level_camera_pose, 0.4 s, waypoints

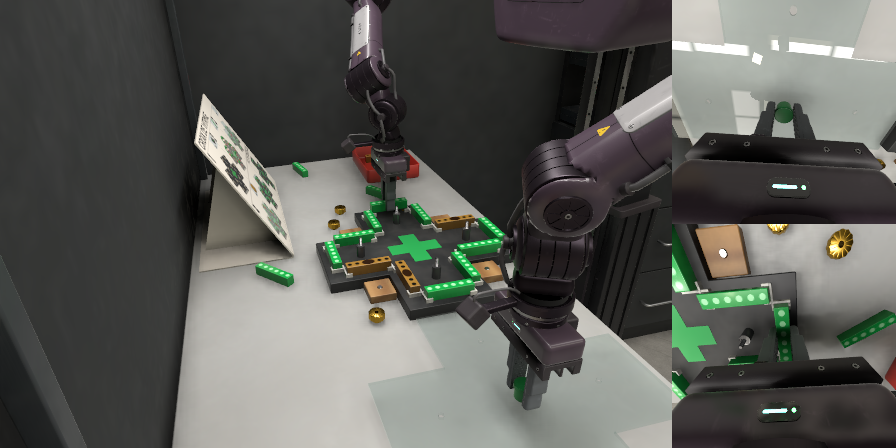R 93 465 977, 0 100 0, -21 0 98, 17. L 210 473 431, 0 100 -1, -21 1 98, 25. Base. Camera 511, -3 46 89, 100 6 0
R523616494500600500479500598017 L553618358500600499479501598025 B500500500

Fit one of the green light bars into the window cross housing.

R523619494500600500479500598009 L552618358500600499479501598000
